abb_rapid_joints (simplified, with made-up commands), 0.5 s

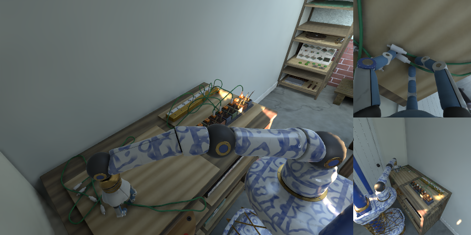R joints -46 72 20 31 -23 82 -142, 479 488 870, 2 -7 -100, -95 -32 1, 36, tips 0 -47 148, 13 8 147, -14 8 147. Torso joints 521. Base. Camera 99 584 1537, 55 -55 -63, -72 -69 -3
MoveAbsJ [-45.5,72.3,20.2,30.7,-22.9,81.6,-142.5], v10, fine, tool0;
g_MoveTo 35.7;
Set_thumb [0.0,-46.8,147.8];
Set_index [12.8,8.1,146.9];
Set_middle [-13.5,7.6,146.7];
Set_torso [520.6];
Set_base [0.0,0.0,0.0];

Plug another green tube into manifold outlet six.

MoveAbsJ [-44.6,70.7,20.6,34.4,-23.6,79.6,-146.3], v30, fine, tool0;
g_MoveTo 35.0;
Set_thumb [0.0,-45.8,144.7];
Set_index [13.0,7.3,146.9];
Set_middle [-13.5,7.4,146.7];
Set_base [0.0,-0.1,0.0];
